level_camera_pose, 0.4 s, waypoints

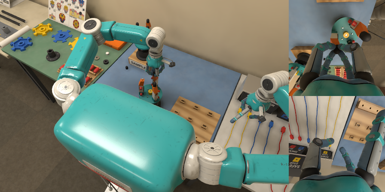R 434 707 393, -1 100 1, -48 -1 88, 24, tips 0 -18 123, 96 0 108, 0 19 124, -96 0 108. L 37 698 624, 0 100 0, 22 0 -98, 13, tips 0 13 121, 13 0 121, 0 -13 121, -13 0 121. Base. Camera 932, -2 82 57, 100 2 0
R609677348499600501452499588024t500500500i500500500m500500500r500500500 L509675406500600500522500402013t500500500i500500500m500500500r500500500 B500500500

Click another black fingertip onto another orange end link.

R609677349499600501452499588024 L509671406500600500522500402024t500507501i507500501m500493501r492500501
